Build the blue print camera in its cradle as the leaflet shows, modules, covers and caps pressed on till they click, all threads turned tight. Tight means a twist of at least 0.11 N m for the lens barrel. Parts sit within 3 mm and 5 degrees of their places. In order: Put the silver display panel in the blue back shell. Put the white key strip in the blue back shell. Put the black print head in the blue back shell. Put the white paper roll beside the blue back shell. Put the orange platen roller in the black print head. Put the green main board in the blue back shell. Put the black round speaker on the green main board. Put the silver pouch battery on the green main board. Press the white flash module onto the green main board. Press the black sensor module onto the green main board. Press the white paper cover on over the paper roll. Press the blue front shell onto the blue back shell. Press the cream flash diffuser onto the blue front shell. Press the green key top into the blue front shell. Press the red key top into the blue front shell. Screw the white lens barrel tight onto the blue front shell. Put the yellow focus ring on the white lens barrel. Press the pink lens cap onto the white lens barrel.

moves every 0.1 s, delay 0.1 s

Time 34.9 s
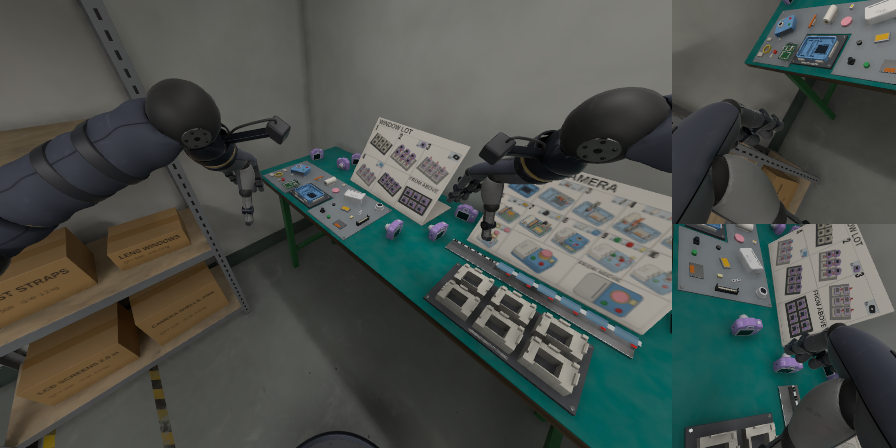C541 R566568337500600500489500599096t515488623i521606624m504606625r487607622l472604602e627515256 L458567347500600500511500401096t515512623i521394624m504394625r487393622l472396602e392547290

hold
R500498500 L500498500
R500492500e500492500 L500492500e500492500
R500484500e500484500 L500485500e500484500
R500478499e500480500 L500479499e500480500
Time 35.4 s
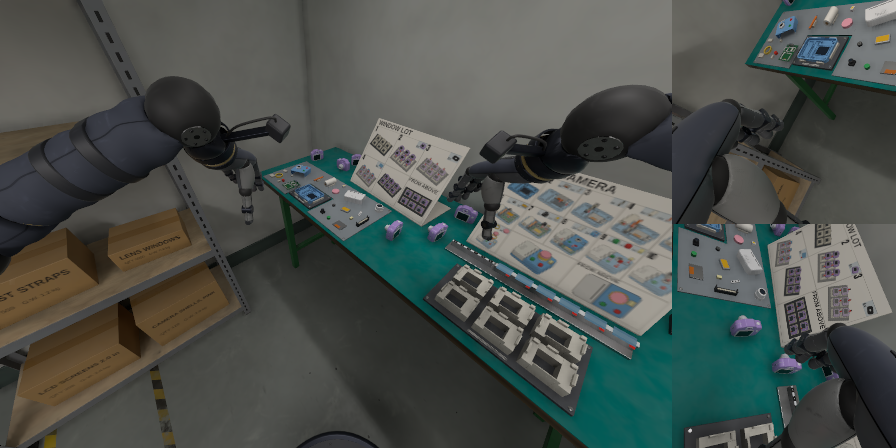C541 R566568337500600500489500599096t515488623i521606624m504606625r487607622l472604602e627516256 L458567347500600500511500401096t515512623i521394624m504394625r487393622l472396602e392548290

R500475499e499478499 L499474499e501478500
R500475500e499478499 L500475500e501478500
R500479500e500480500 L500479500e500479500
R500481500e500481501 L500481500e500480500
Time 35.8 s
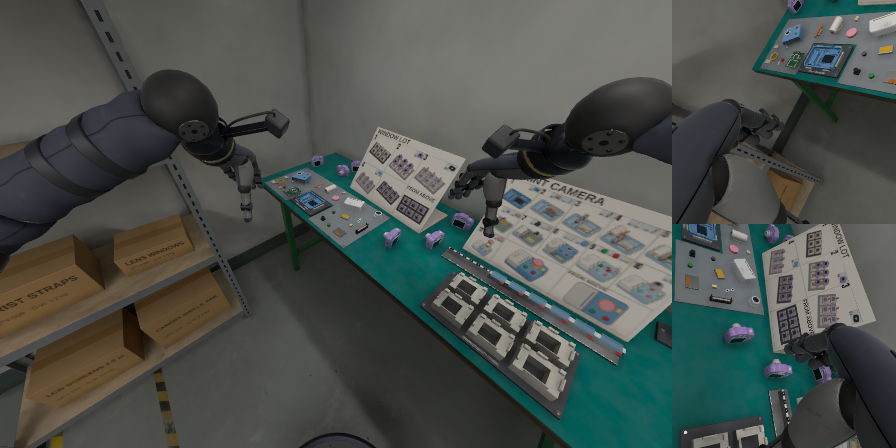C541 R566566337500600500489500599096t515488623i521606624m504606625r487607622l472604602e626515256 L458565347500600500511500401096t515512623i521394624m504394625r487393622l472396602e392547290

R500481500e500480501 L500480500e500480500
R500480500e500479500 L500480500e500480500
R500480500e500479500 L500480500e500480500
R500480500e500480500 L500481500e500480500
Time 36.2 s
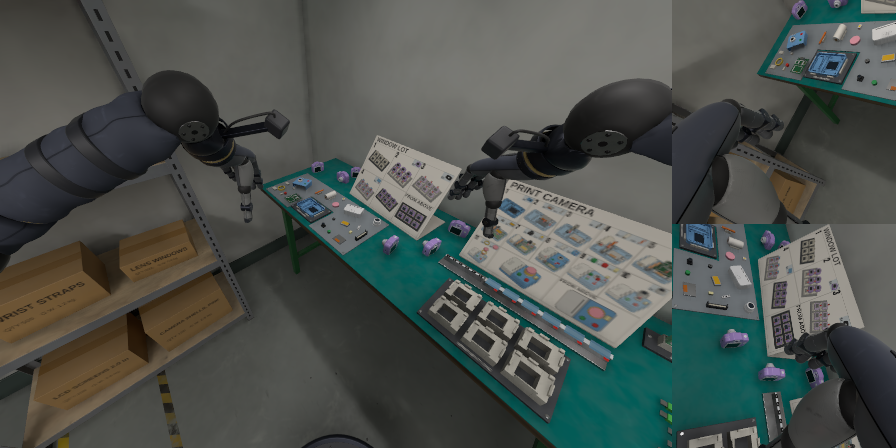C541 R566566337500600500489500599096t515488623i521606624m504606625r487607622l472604602e626515256 L458566347500600500511500401096t515512623i521394624m504394625r487393622l472396602e392548290

R500483500e500481501 L500483500e500481500
R500488500e501483501 L500488500e499485499
L500495500
hold
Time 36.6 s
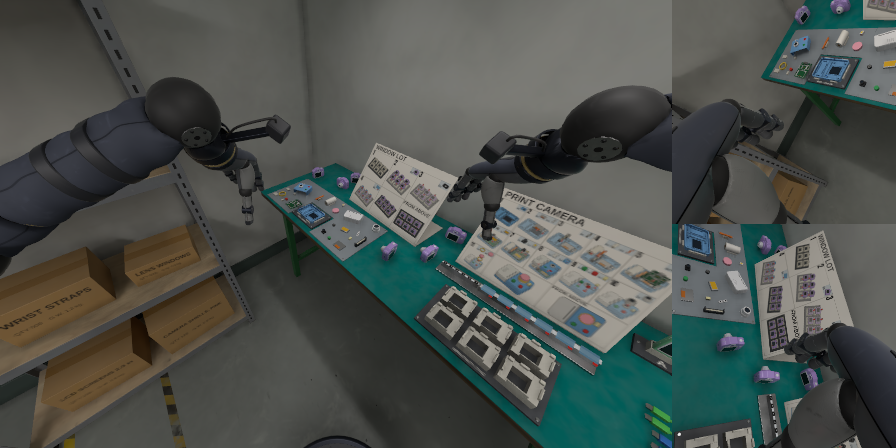C541 R566568337500600500489500599096t515488623i521606624m504606625r487607622l472604602e627515256 L458568347500600500511500401096t515512623i521394624m504394625r487393622l472396602e392548290

hold
R500498500 L500498500
hold
hold
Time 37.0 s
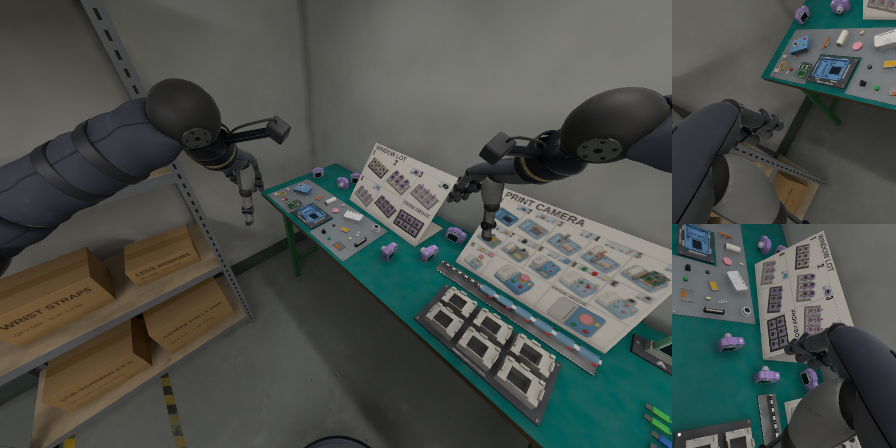C541 R566568337500600500489500599096t515488623i521606624m504606625r487607622l472604602e627514256 L458567347500600500511500401096t515512623i521394624m504394625r487393622l472396602e392547290

B505500503
B515500507
B525500512
B534501517
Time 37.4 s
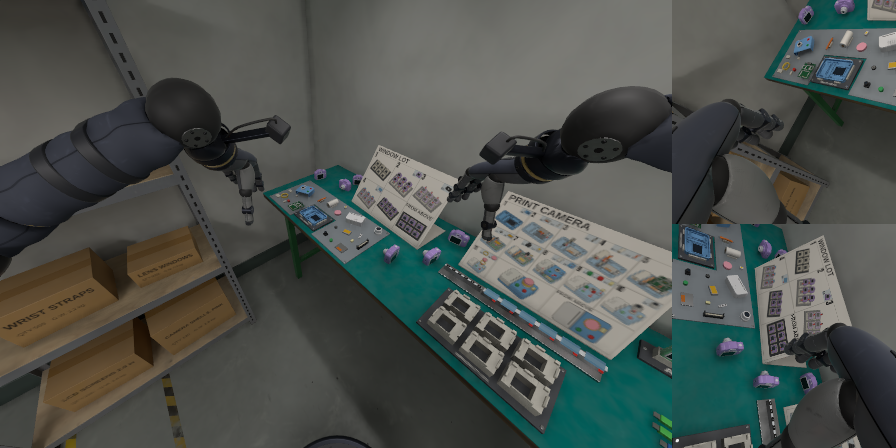C541 R566567338500600501489499599096t515488623i521606624m504606625r487607622l472604602e627515256 L458567347500600501511501401096t515512623i521394624m504394625r487393622l472396602e392547291

B543501522
R498501503 L498501502 B551501524
B556501526
R499500501 B561502530
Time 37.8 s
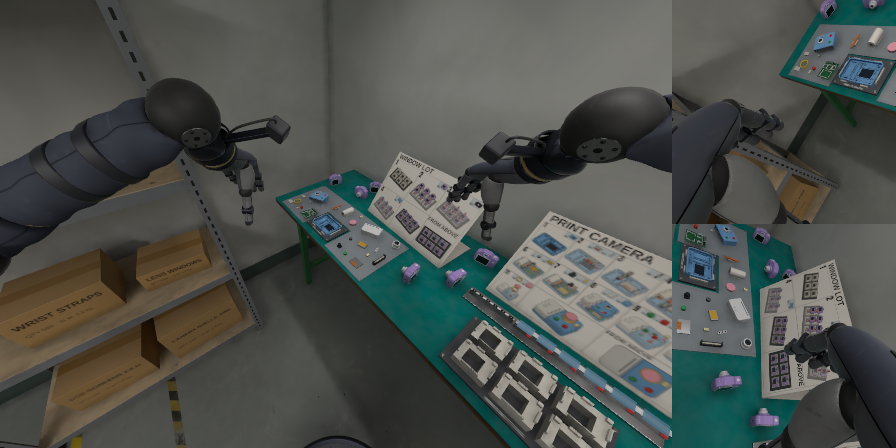C541 R566568337500600500489500599096t515488623i521606624m504606625r487607622l472604602e627514252 L458567347500600500511500401096t515512623i521394624m504394625r487393622l472396602e393547289

B565502532
B566502531
B566502531
L499500499 B564502531
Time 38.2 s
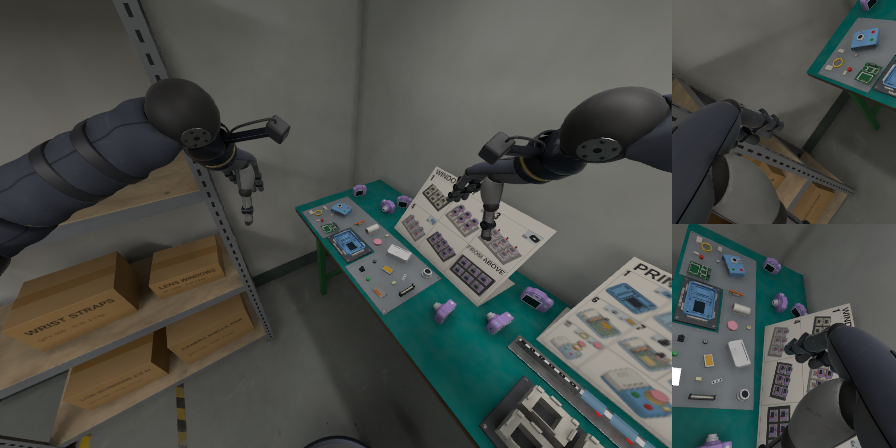C541 R566568337500600500489500599096t515488623i521606624m504606625r487607622l472604602e627514250 L458567347500600500511500401096t515512623i521394624m504394625r487393622l472396602e393547287

B561502529
B556502527
B550501524
B543501519
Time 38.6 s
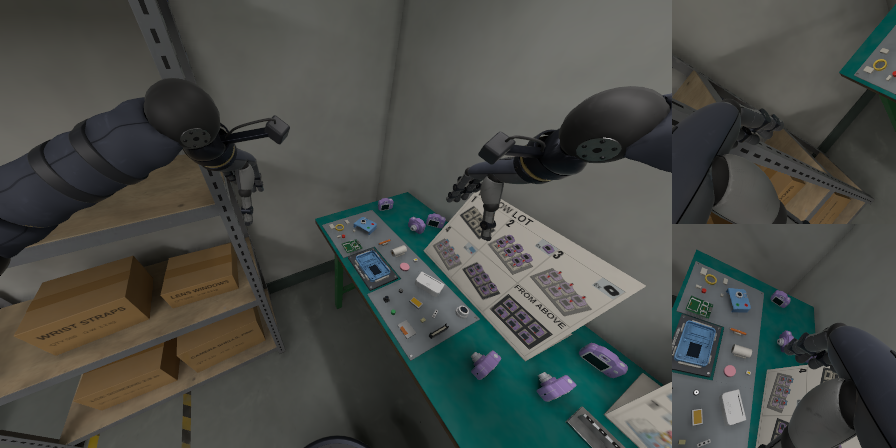C541 R566568337500600500489500599096t515488623i521606624m504606625r487607622l472604602e627514252 L458568346500600500511500401096t515512623i521394624m504394625r487393622l472396602e392547288

B534501516
L502498498 B524500512
R501498496 L501498497 B514500506
B505500502
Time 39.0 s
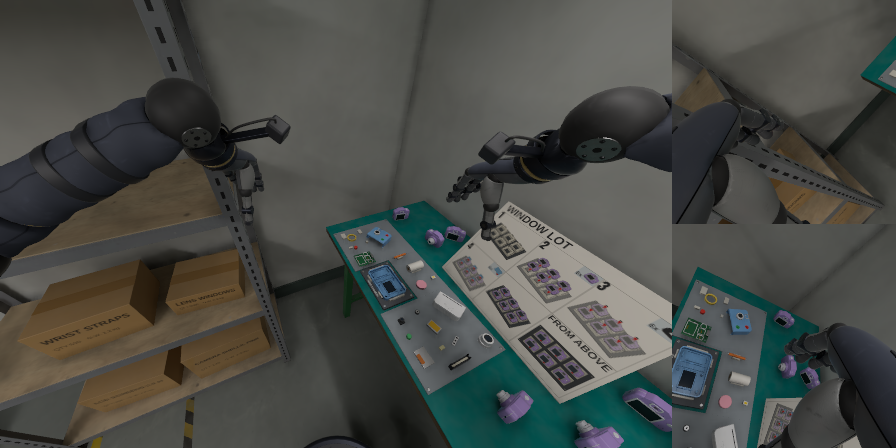C541 R566568337500600499489501599096t515488623i521606624m504606625r487607622l472604602e627514254 L458568347500600499511499401096t515512623i521394624m504394625r487393622l472396602e392547288

B500500495
B499500486
B500500477
R501501501 B500500468
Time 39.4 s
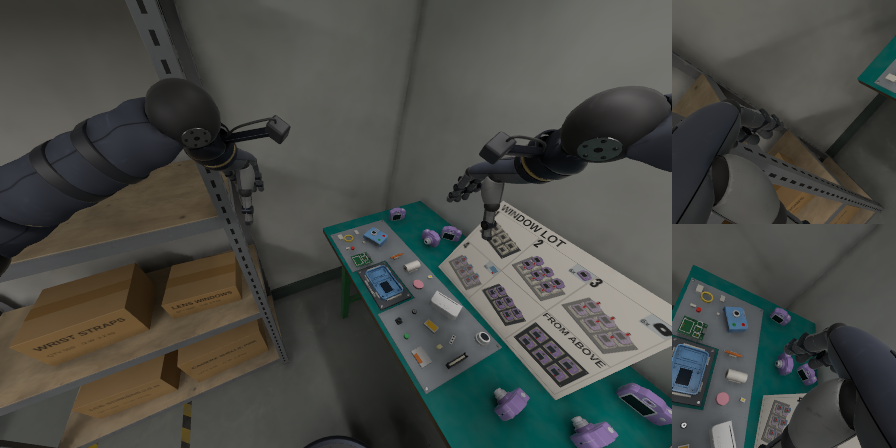C541 R566568337500600500489500599096t515488623i521606624m504606625r487607622l472604602e626514258 L458567347500600500511500401096t515512623i521394624m504394625r487393622l472396602e391547290

L502501502 B500500460
B500500452
B500500445
B500500439
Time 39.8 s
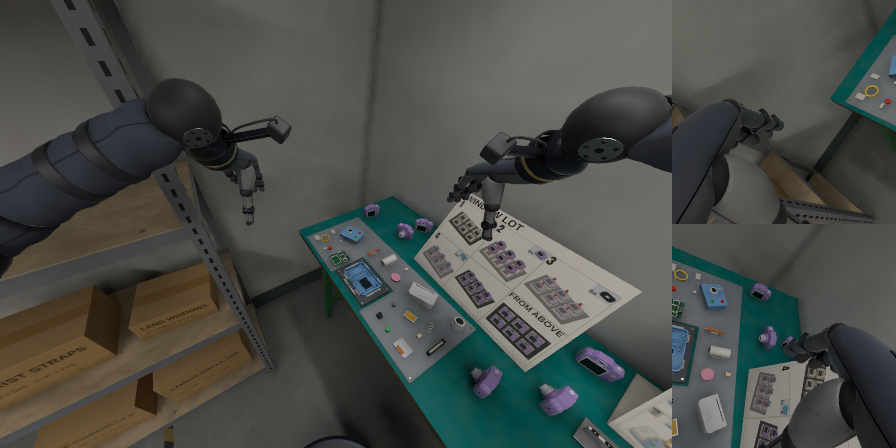C541 R566568337500600500489500599096t515488623i521606624m504606625r487607622l472604602e626515258 L458568347500600500511500401096t515512623i521394624m504394625r487393622l472396602e390547288

R501500499 B500500434
B500500429
L501499500 B500500425
B500500422
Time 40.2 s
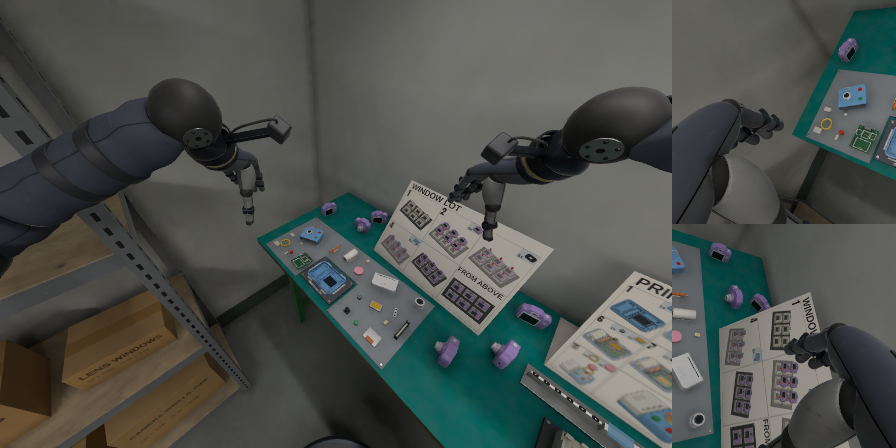C541 R567568337500600500489500599096t515488623i521606624m504606625r487607622l472604602e626515259 L458568347500600500511500401096t515512623i521394624m504394625r487393622l472396602e390547287

B501500421
B501500420
R500500500 B500500420
B500500422
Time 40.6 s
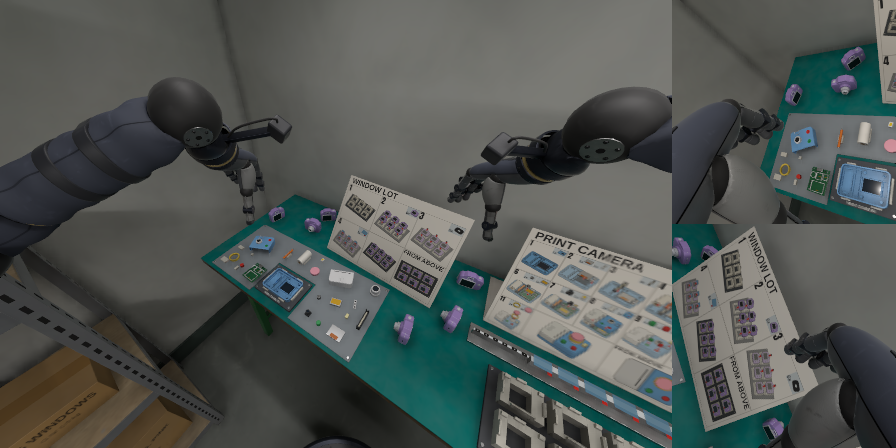C541 R566568337500600500489500599096t515488623i521606624m504606625r487607622l472604602e626515259 L459567347500600500511500401096t515512623i521394624m504394625r487393622l472396602e390547287

B500500425
B500500428
B500500431
B500500437
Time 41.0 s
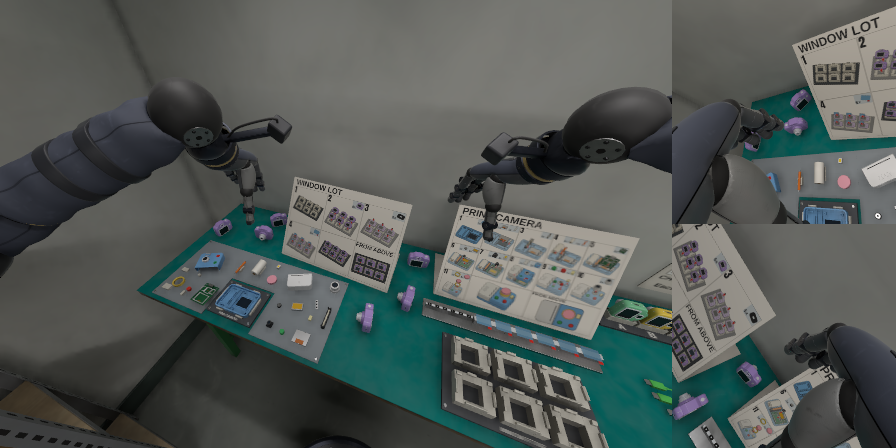C541 R567568337500600500489500599096t515488623i521606624m504606625r487607622l472604602e626515259 L459567347500600500511500401096t515512623i521394624m504394625r487393622l472396602e390547287

B500500443
R499499500 B500500450
L499500499 B500500457
B500500465
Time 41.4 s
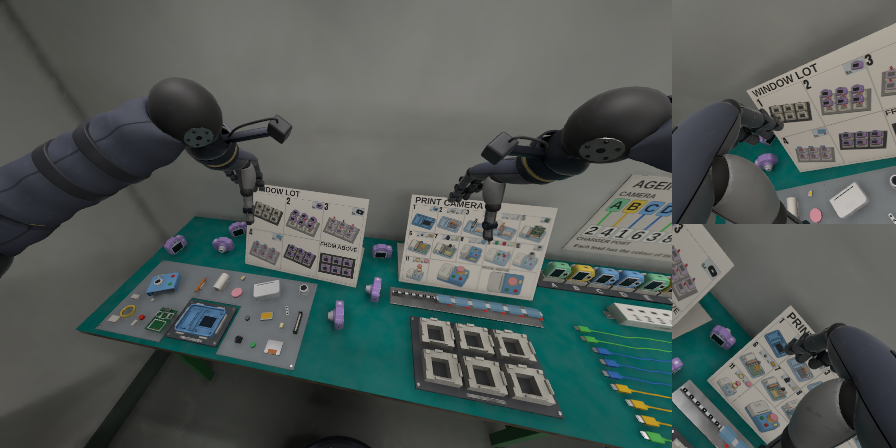C541 R566568337500600500489500599096t515488623i521606624m504606625r487607622l472604602e626515258 L459567347500600500511500401096t515512623i521394624m504394625r487393622l472396602e391547289

R498500500 B500500474
L498500500 B500500483
B500500491
hold
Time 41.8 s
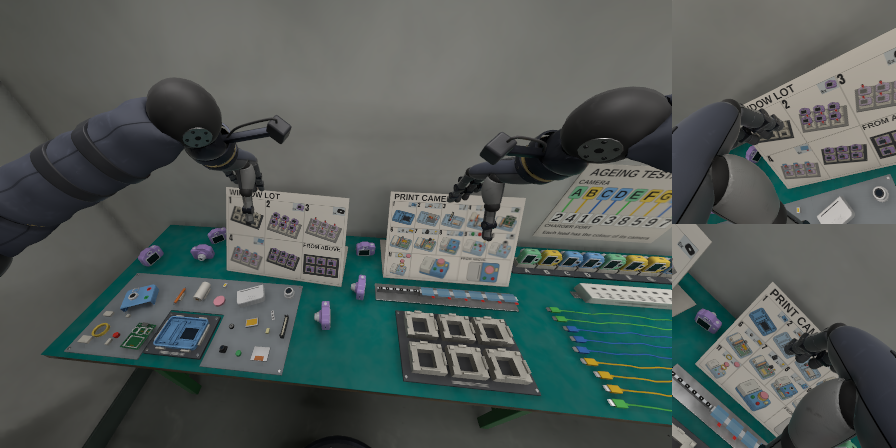C541 R566568337500600500489500599096t515488623i521606624m504606625r487607622l472604602e626515256 L458567347500600500511500401096t515512623i521394624m504394625r487393622l472396602e391547290

hold
hold
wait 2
Li499500500m500508500r500502501
Li497500500m500530494r500525500l501510505
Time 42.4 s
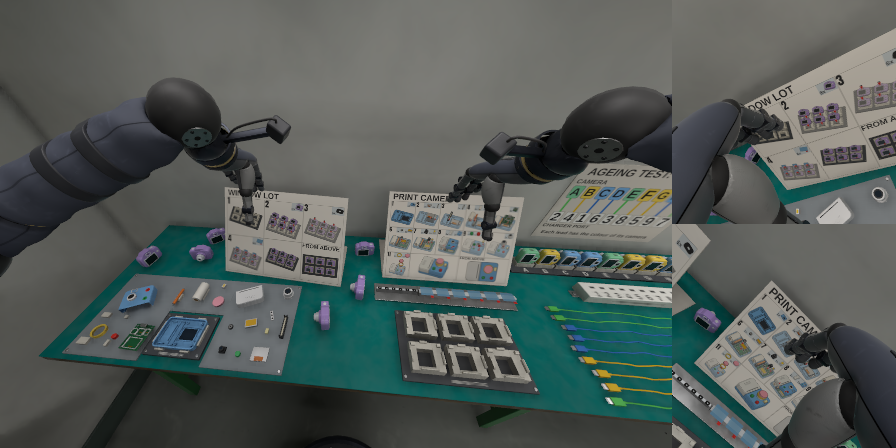C541 R566568337500600500489500599096t515488623i521606624m504606625r487607622l472604602e627515256 L458567347500600500511500401096t515512623i521394624m504394625r487393622l472396602e392547290

Li495500500m501553474r501555484l504540505
Li495500500m502552453r502560458l507562484
Lm502531457r502539446l506553457
Lm501510474r501514461l503526456
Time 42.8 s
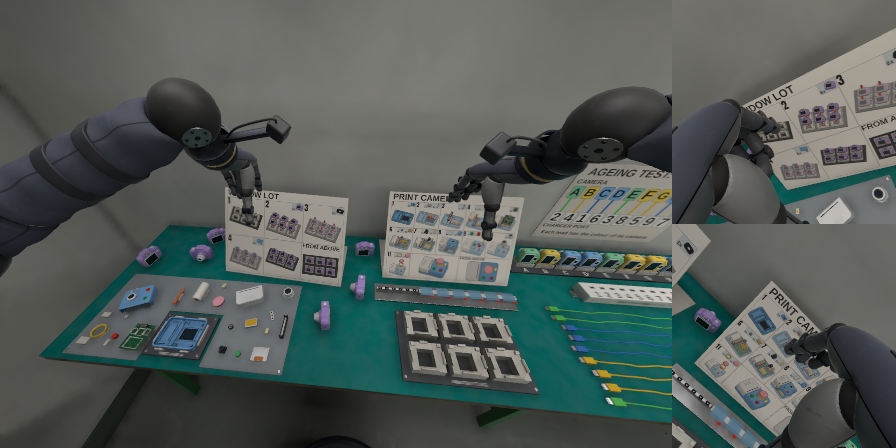C541 R566568337500600500489500599096t515488623i521606624m504606625r487607622l472604602e627515256 L458567347500600500511500401074t515512623i516395624m505452590r489454594l477449599e392547290

Lr501502483l500503472
Ll500500492
Lt500499500i500502501r500500498l501499496
L500503499t500491502i500515502
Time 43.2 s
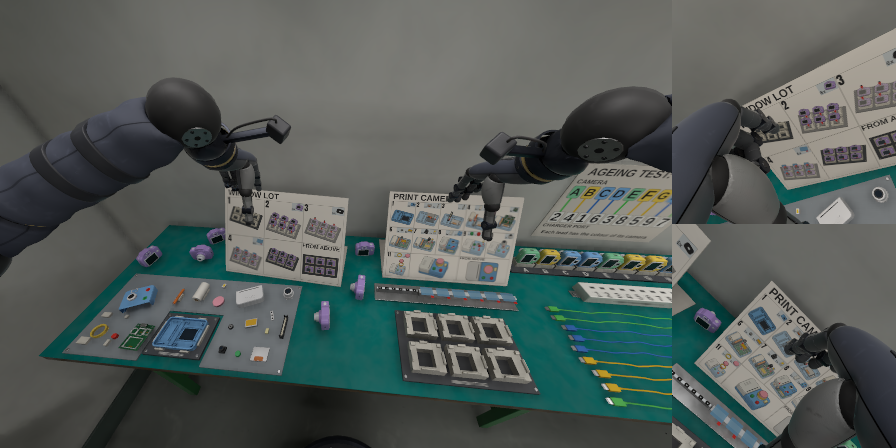C541 R566568337500600500489500599096t515488623i521606624m504606625r487607622l472604602e627515256 L458567347500600500511500401072t515512623i515395624m506456575r490460567l478462562e392547290

L500508496500501500500t500488501i500517501
L498517491500501499500t500485501l500500499
L497527487500502499500t500489500i500510500
L496538482500502499500t500489500i500513500
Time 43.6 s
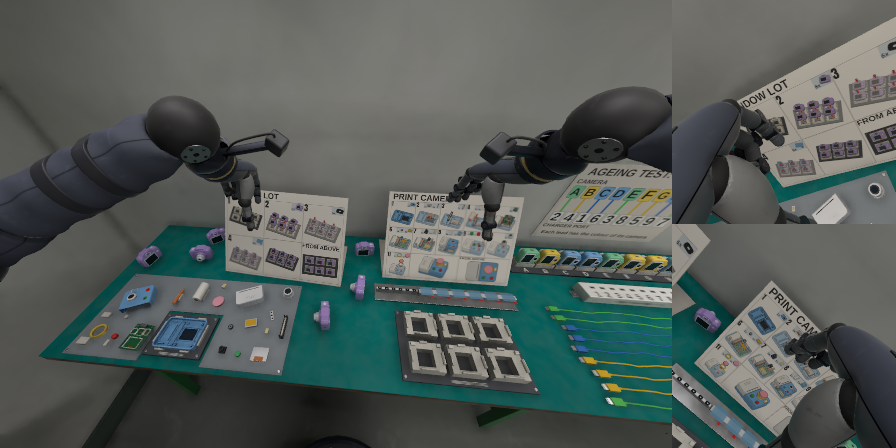C541 R566568337500600500489500599096t515488623i521606624m504606625r487607622l472604602e627515256 L458573344501600500510500401049t515498625i515412625m506456575r490460566l479461560e390550289

L495547478500503498500t500488500i500513500
L495551476500503498500t500489500i500512500
L495551475500503498500t500490500i500510500e482523477
L495552475500503498500t500491500i500504500e483522475
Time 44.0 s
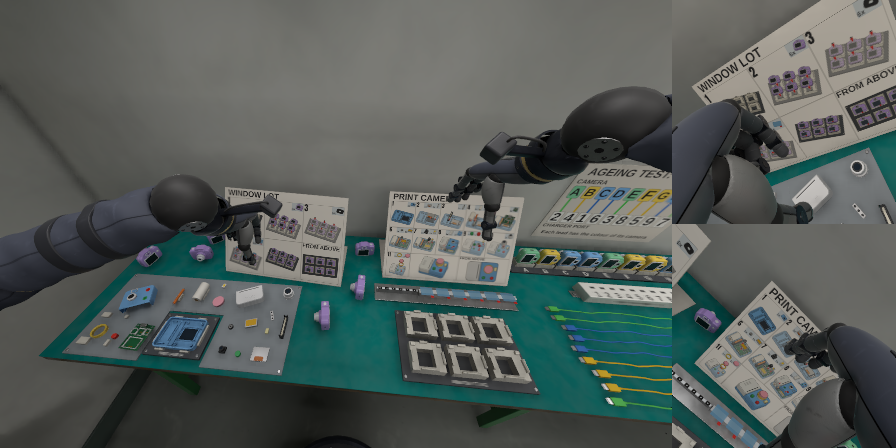C541 R566568337500600500489500599096t515488623i521606624m504606625r487607622l472604602e627515256 L456594334503600500506500400029t515485625i515427625m506456575r490460566l479461560e383561282

L494552475500503498500t500491500i500504500e485522474
L495552476500503498500t500497499i500506499m500500499
L495552476500503498500t501485496i502520495m500500497r500499498l500500498
L495552475500503498500t500496499i500504499m500500499r500499500l501500500
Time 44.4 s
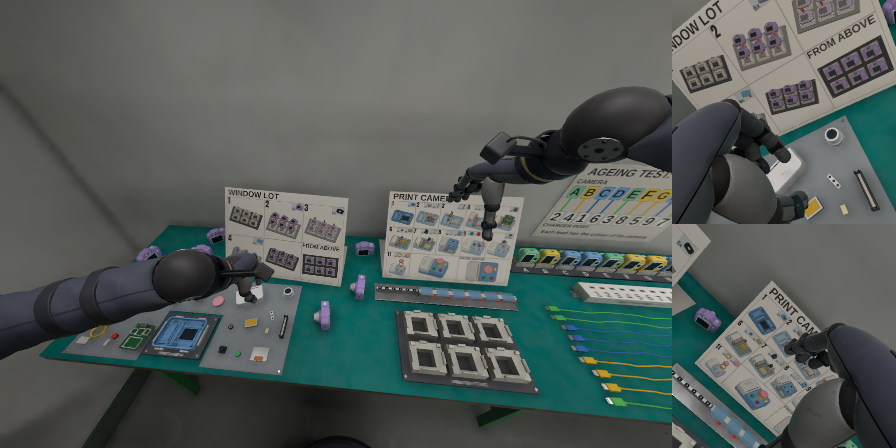C541 R566568337500600500489500599096t515488623i521606624m504606625r487607622l472604602e627515256 L454617324506600500501500400017t515477624i515434625m506457574r490460566l479461560e376571270

L495552475500503498500t501485497i502511497m500500499r500500499l501500498
L495549476500503498500t499505502i498489503m500500502r500500501l500500501
L495545478500503498500r500500501l500500501e495511479
L496539483500503498500i498490502
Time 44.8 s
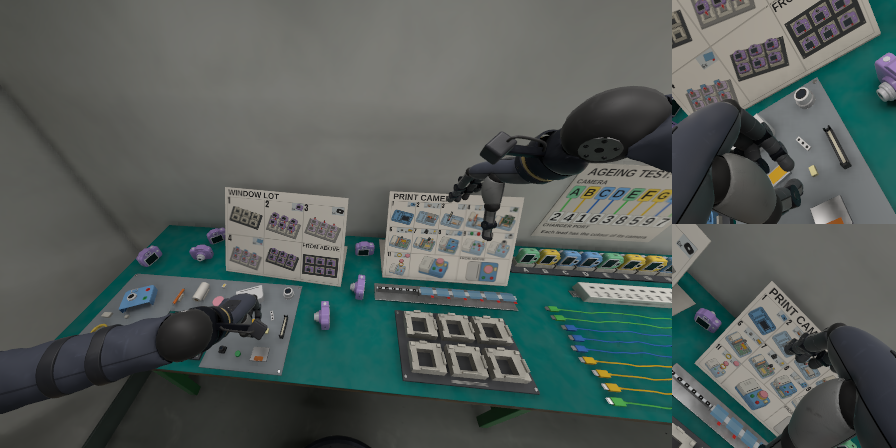C541 R566568337500600500489500599096t515488623i521606624m504606625r487607622l472604602e627515256 L452639313509600500496500400006t516468623i516439624m506457574r490460565l479461559e372580258

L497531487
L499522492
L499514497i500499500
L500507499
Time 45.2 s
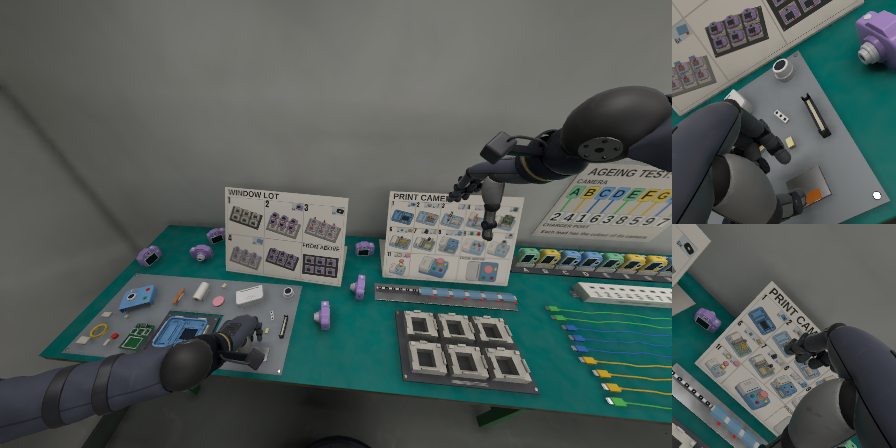C541 R566568337500600500489500599096t515488623i521606624m504606625r487607622l472604602e627515256 L451652308510599499494500400015t515474624i515433625m506456574r490460566l479461560e371584253

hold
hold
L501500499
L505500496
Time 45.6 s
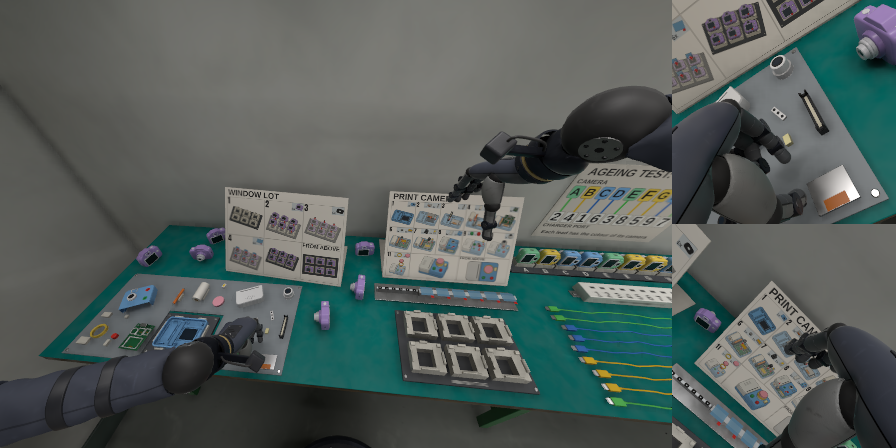C541 R566568337500600500489500599096t515488623i521606624m504606625r487607622l472604602e627515256 L451653308510599499494500400015t515475624i515433625m506456574r490460566l479461560e372584253

L509500492
L511499490
L511499491500501500500
L506500494
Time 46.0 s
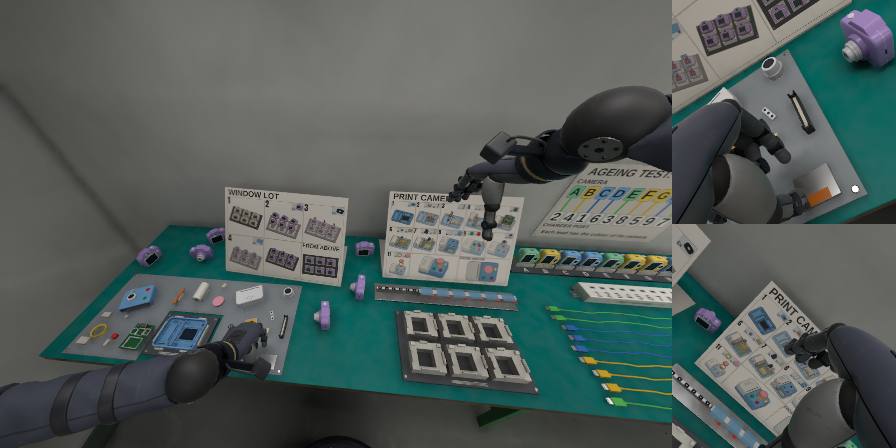C541 R566568337500600500489500599096t515488623i521606624m504606625r487607622l472604602e627515256 L455653304510599499494500400015t515475624i515433625m506456574r490460566l479461560e373587254

L502500498
hold
hold
L501508500
L501516499
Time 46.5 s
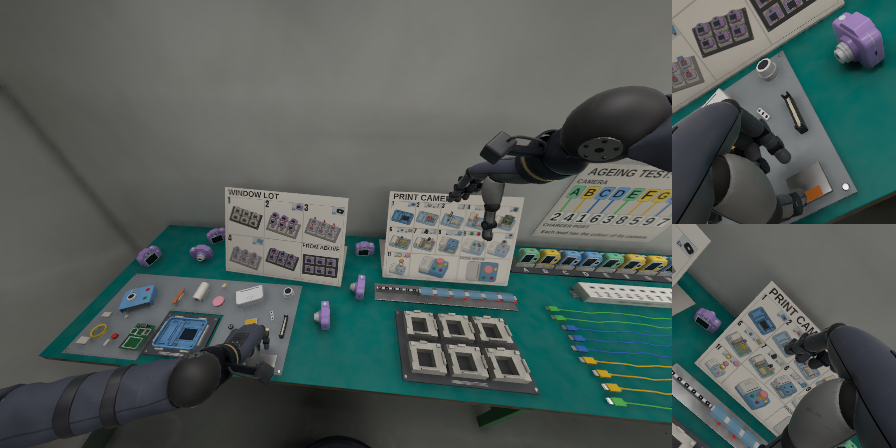C541 R566568337500600500489500599096t515488623i521606624m504606625r487607622l472604602e627514256 L456653303510599499493500400015t515475624i515433625m506456574r490460566l479461560e374588254

L501516499
L501512499
L500509500
L500506500
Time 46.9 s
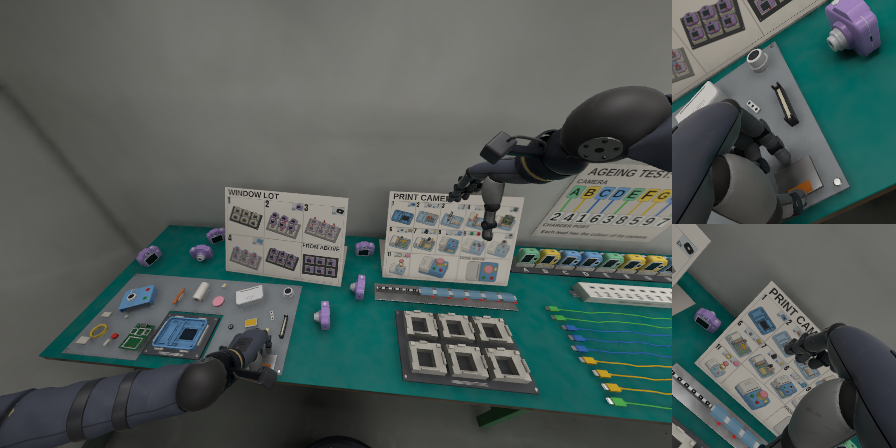C541 R566568337500600500489500599096t515488623i521606624m504606625r487607622l472604602e627515256 L456659303510599499493500400015t515475624i515433625m506456574r490460566l479461560e375591254

L500503500
hold
Lt500497500i500502500
Lt501492499i501507499m500500498r500500499l500500498
Lm500500497r500500497
